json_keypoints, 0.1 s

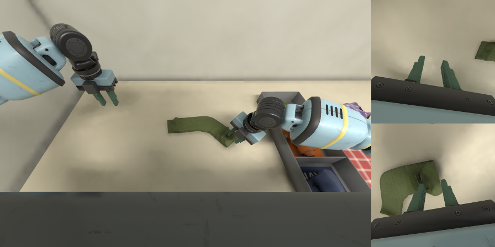R 459 -208 846, 18 17 -97, -74 -63 -24, 33. L 531 287 984, 1 0 -100, 1 -100 0, 36. Base. Head 0 54. Camera 165 0 1348, 59 0 -81, 0 -100 0
{"right": {"points": [437.8, -227.4, 962.7, 479.1, -190.8, 852.9, 439.7, -224.3, 839.9]}, "left": {"points": [530.1, 286.3, 1104.0, 531.3, 258.7, 983.8, 530.8, 315.0, 984.1]}, "base": [0.0, 0.0, 0.000], "head": [0.001, 0.941]}

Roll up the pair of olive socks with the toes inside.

{"right": {"points": [438.6, -227.4, 944.7, 480.1, -190.7, 834.9, 440.7, -224.3, 821.8]}, "left": {"points": [530.4, 286.5, 1103.6, 531.5, 258.9, 983.5, 531.0, 315.2, 983.8]}, "base": [0.0, -0.1, 0.000]}
